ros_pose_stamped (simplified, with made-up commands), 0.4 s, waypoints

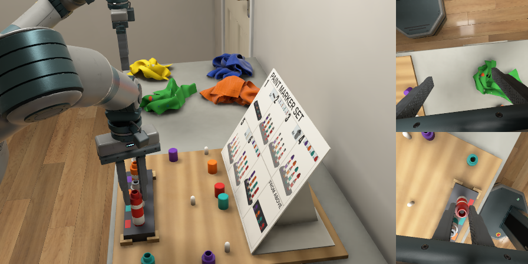R 455 -160 116, 0 0 -100, -98 -22 0, 29. L 456 396 243, 0 0 -100, 0 100 0, 128. Camera 496 -974 746, 12 86 -50, 99 -16 -4
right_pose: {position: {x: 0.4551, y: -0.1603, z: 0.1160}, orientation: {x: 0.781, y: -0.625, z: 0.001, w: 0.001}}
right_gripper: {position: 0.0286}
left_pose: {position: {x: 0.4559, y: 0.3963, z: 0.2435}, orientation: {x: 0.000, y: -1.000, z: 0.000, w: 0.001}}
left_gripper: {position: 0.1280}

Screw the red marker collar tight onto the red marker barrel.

right_pose: {position: {x: 0.4553, y: -0.1608, z: 0.1158}, orientation: {x: 0.778, y: -0.628, z: 0.001, w: 0.001}}
right_gripper: {position: 0.0436}
left_pose: {position: {x: 0.4565, y: 0.3957, z: 0.2435}, orientation: {x: 0.000, y: -1.000, z: -0.001, w: 0.001}}
